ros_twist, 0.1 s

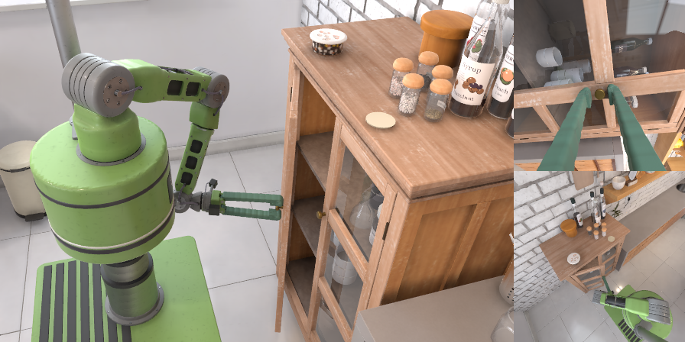R 545 33 798, 95 -32 -6, 6 -2 100, 40. Camera 136 -1078 1898, 23 75 -62, 96 -28 2

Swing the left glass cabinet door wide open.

twist: {linear: {x: -0.076, y: -0.007, z: 0.000}, angular: {x: 0.00, y: 0.00, z: 0.00}}
gripper: {position: 0.040}
